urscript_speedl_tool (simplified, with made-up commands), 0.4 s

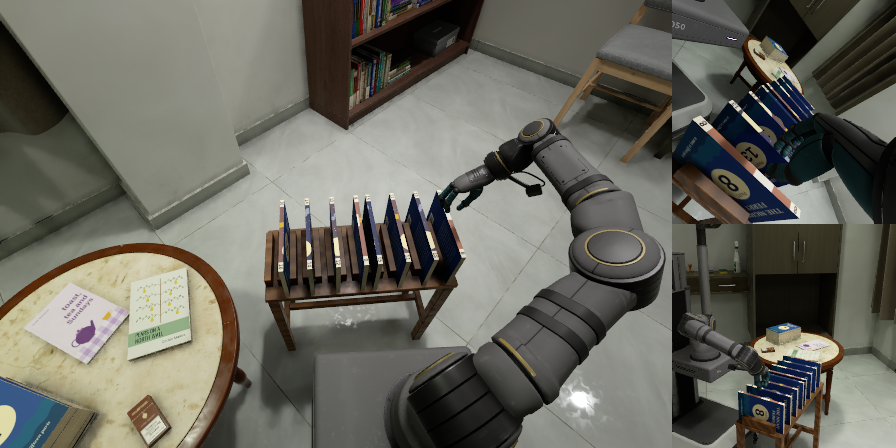R 278 578 482, -10 99 -1, -99 -10 -9, 19, tips 12 24 105, 20 55 105, 6 55 105. Base. Camera 1234, 0 80 60, 100 0 0

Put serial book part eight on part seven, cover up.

speedl(in_tool([0.006, -0.016, 0.090, 0.00, 0.00, 0.00]), a=5)
rq_move(197)
set_thumb([0.000, 0.000, 0.000])
set_index([0.000, 0.000, 0.000])
set_middle([0.000, 0.000, 0.000])
set_base([0.000, 0.000, 0.000])
